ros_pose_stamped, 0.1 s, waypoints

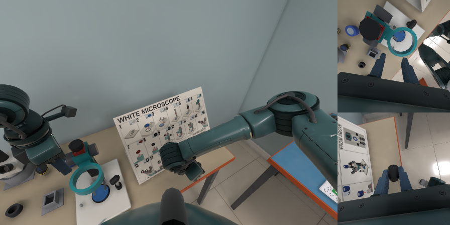R 380 -99 100, 31 -46 -83, -83 -55 0, 23. L 298 301 249, 0 1 -100, -65 -76 0, 38. Base. Camera 113 2 611, 75 2 -66, 2 -100 0
right_pose: {position: {x: 0.3799, y: -0.0990, z: 0.1002}, orientation: {x: 0.842, y: -0.453, z: 0.257, w: 0.136}}
right_gripper: {position: 0.0226}
left_pose: {position: {x: 0.2979, y: 0.3007, z: 0.2486}, orientation: {x: -0.938, y: 0.347, z: 0.002, w: 0.003}}
left_gripper: {position: 0.0376}
base: {forward: 0.0000, left: 0.0000, turn_left: 0.000}

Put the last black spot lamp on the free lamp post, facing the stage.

right_pose: {position: {x: 0.3213, y: -0.0997, z: 0.1275}, orientation: {x: 0.842, y: -0.453, z: 0.258, w: 0.138}}
right_gripper: {position: 0.0000}
left_pose: {position: {x: 0.2983, y: 0.3003, z: 0.2489}, orientation: {x: -0.938, y: 0.347, z: 0.003, w: 0.007}}
base: {forward: 0.0001, left: 0.0000, turn_left: 0.000}
